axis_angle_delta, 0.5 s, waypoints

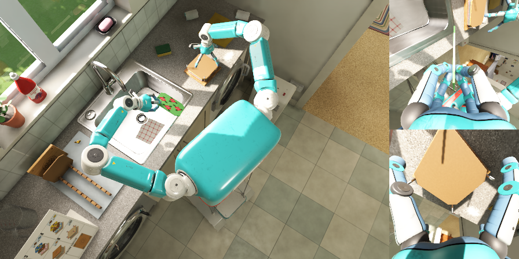R 531 -388 120, 0 0 -100, 7 -100 0, 126, tips 0 -93 110, 91 0 111, 0 92 111, -92 0 111. L 438 47 255, -9 -69 -72, 70 -56 44, 3, tips 0 8 122, 9 0 122, 0 -9 122, -8 0 123. Base. Camera -145 298 1438, 28 -23 -93, -68 -73 -3

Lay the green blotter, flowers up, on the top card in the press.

right position: -0.3 -0.2 0.2; rotation: 0.22 -0.97 -0.02 0.3; thumb: 0.0 0.0 0.0; index: 0.2 0.0 -0.1; middle: 0.0 0.1 0.0; ring: -0.1 0.0 -0.1
left position: -0.3 -0.2 0.2; rotation: 0.37 -0.92 -0.13 0.1; gripper: 0.0; thumb: 0.0 -1.5 -1.0; index: -2.2 0.0 -1.5; middle: 0.0 2.2 -1.5; ring: 2.2 0.0 -1.6
base: 0.3 0.1 -0.6
